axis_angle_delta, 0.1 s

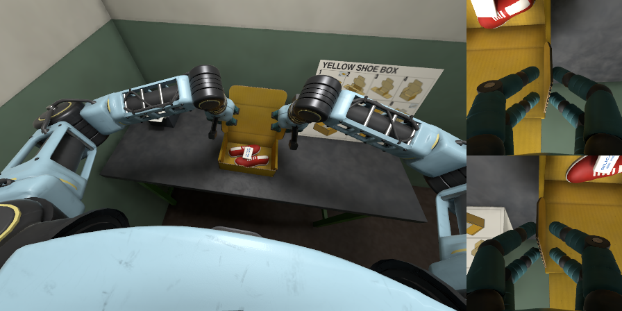R 494 -101 185, 49 4 -87, -6 100 1, 12, tips 18 -15 131, 19 13 131, -19 14 131, -19 -13 131. L 495 101 184, 49 -4 -87, 7 100 0, 13, tips 18 15 130, 19 -13 131, -19 -13 131, -19 14 131. Base. Camera 120 11 586, 49 8 -87, 16 -99 0

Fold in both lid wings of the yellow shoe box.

right position: -0.2 -1.0 0.6; rotation: 0.09 0.02 1.00 11.9; gripper: 4.3; thumb: 0.0 -1.8 -0.2; index: 0.0 1.4 -0.1; middle: 0.0 1.2 0.0; ring: 0.0 -1.5 -0.1
left position: -0.2 1.0 0.6; rotation: -0.10 0.04 -0.99 11.4; gripper: 4.3; thumb: 0.0 1.8 0.0; index: 0.0 -1.3 0.0; middle: 0.0 -1.3 0.0; ring: 0.0 1.3 0.0
base: 0.0 0.0 0.0
